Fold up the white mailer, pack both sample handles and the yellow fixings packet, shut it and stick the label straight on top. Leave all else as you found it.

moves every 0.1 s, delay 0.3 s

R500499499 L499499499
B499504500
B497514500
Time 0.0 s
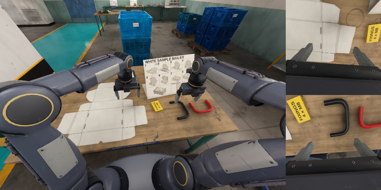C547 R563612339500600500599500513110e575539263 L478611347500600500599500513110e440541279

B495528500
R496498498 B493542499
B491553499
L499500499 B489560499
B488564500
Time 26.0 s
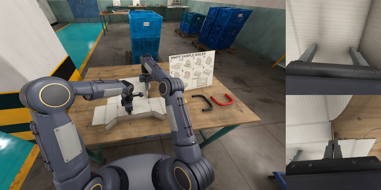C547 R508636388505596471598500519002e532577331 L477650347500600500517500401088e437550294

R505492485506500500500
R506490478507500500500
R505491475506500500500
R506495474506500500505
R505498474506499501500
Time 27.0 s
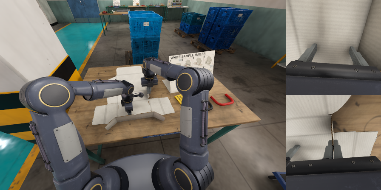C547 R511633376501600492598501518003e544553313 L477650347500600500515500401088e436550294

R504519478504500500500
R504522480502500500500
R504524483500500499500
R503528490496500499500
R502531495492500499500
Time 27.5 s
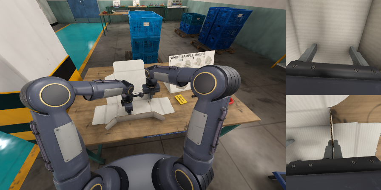C547 R513637366498600506598501518003e550545302 L477650347500600500515500401088e436550295

R501526500
R500520502496500499500
R500514503
R500513503
R500514504
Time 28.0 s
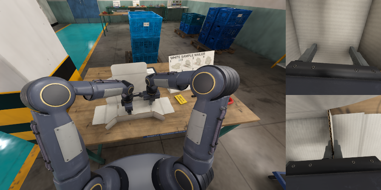C547 R514646361499600502598500518003e549546304 L477650348500600500515500401088e436550295

R500515504
hold
R500510503
hold
hold
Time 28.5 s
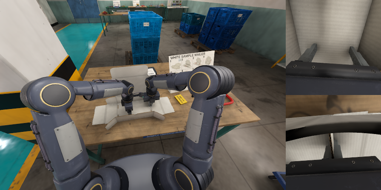C547 R514650361500600501598500519003e548547306 L477650348500600500516500401088e436550295

R501512501499501500490 L499507501500499501460
R501514499 L500502504500499501460
L501497506500498501460
L498492507501498498500
L482488500503499487460
L462487494505500474460
L451487492505497468460
L451488492503492470460
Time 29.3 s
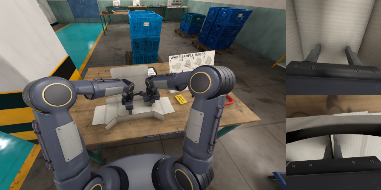C547 R514650360500600501598500518003e549547305 L477648349500600500518500402059e437550295

L455491494494478477500
L462496496484466485500
L466498498478459488500
L466499499477457489500
L467500504478460490500
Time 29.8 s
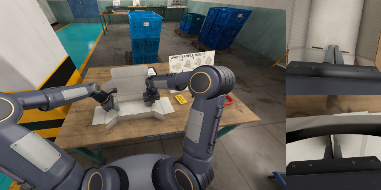C547 R514650360500600501598500519002e549547305 L455642346544590508531493405000e410549278

L469502511478462491500
L471503520479466491500
L474504527480469492500
L475505531480471492500
L479504533481474492500
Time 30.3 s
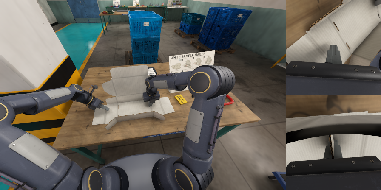C547 R514650360500600501598500519002e549547305 L438642347555583510578454457000e407550276

L489505541485483491500
L504505543491493491500
L519504522497499492500
L527501494501500495500
L526499475508500498500
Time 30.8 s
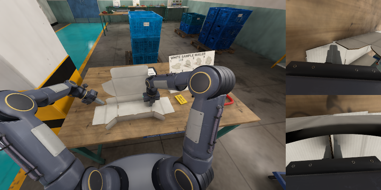C547 R514650360500600501598500518002e549547305 L426644363562578510576437514000e404561291

L521500469515500500500
L520499469519500501500
L524498473519500503500
L529497481517499508500
L532497488514498514500
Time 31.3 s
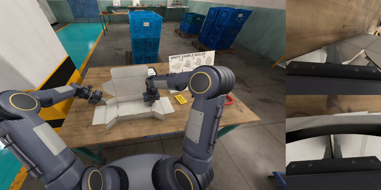C547 R514650360500600501598500518002e549547305 L437645362568571516571430510000e403560288

L533496496509496518500
L534495503506494520500
L530495510504493520500
L525495515502493518500e544485507
L522495521501492517500e550489512
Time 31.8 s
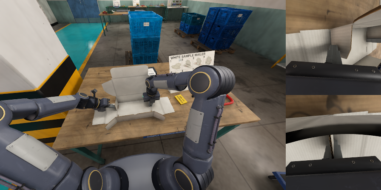C547 R514650360500600501598500519002e549547305 L451644354554575537582444494000e409548274

L518497528501492516500e557493517
L513497526501494513500e550497515
L506498515501497507500e527499508
L494500495498500499500e493500497
L482502474495503491500e461501486
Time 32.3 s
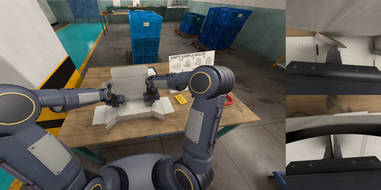C547 R514650360500600501598500518002e549547305 L464642362523586545596472504000e432541278

L469504466492505486500e446504481
L460504473490505484500e449509486
L455503475488504484500e460510489
L458501465487503489500
L461500452486502493500
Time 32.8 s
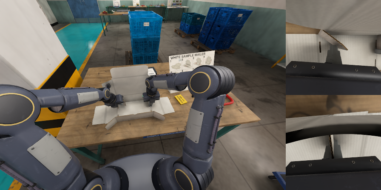C547 R514650360500600501598500518002e549547305 L459642357527587540595469505000e427541275

L467501445486501496500
L472502441487500497500
L481503437487500498500
L495504436488500499500
L511504438491500499500
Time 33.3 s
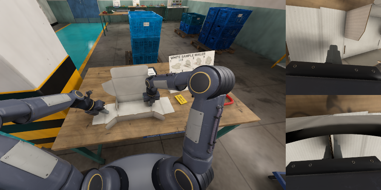C547 R514650360500600501598500518002e549547305 L438643337544588520588453510000e415542265

L527504452494500500500
L542504480496500502500
L541503508498501504500
L525502528
L503500537501500501500
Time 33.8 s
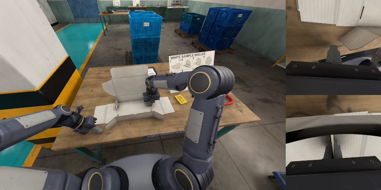C547 R514650361500600501598500518002e549547306 L438645308547588506587453518000e417539248

L490499540503500500500
L487498539505500500500
L493497540
L503497539
L515497535
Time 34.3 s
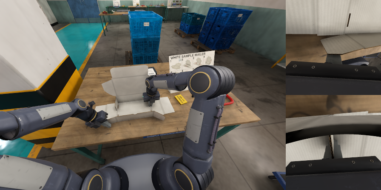C547 R514650360500600501598500518002e549547305 L447645319543590505588457517000e416540258

L523500530500500502500
L530505522498500503500
L534509514496500505500
L536509503494500508500
L536507493493500510500
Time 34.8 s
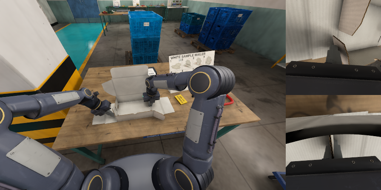C547 R514650360500600501598500518002e549547305 L450644337543590507589457516000e417543272

L534504483493500511500
L525503482494500509500
L513501489497500505500
L496497501500500501500
L478489515504500499500
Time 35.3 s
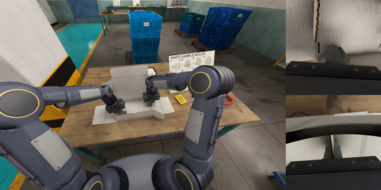C547 R514650360500600501598500518002e549547305 L468648338529596497594472519000e428544282

L462486519507500499500
L452490511508500500500
L452493493506500502500
L460490472502500505500
L476487457499501507500
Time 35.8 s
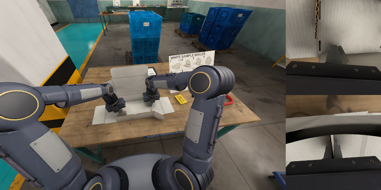C547 R514650360500600501598500518002e549547305 L463645339526597500595475519000e427543279

L496488449496500507500
L515491452494500506500
L533493465495500504500
L545496483497500503500
L554498499
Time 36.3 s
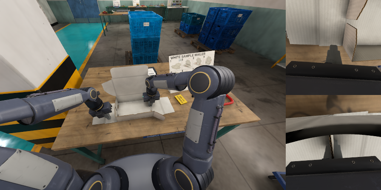C547 R514650361500600501598500518002e549547306 L447640325519598503597481518000e421539260

L555499511
L550498518
L539499517
L520499510
L506500503
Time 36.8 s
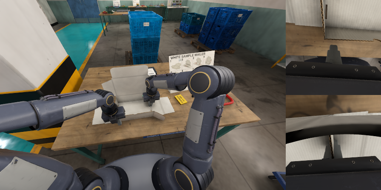C547 R514650360500600501598500518002e549547305 L468637318514599498597487519000e426538262

hold
hold
L501500513
L502500523
L502500520
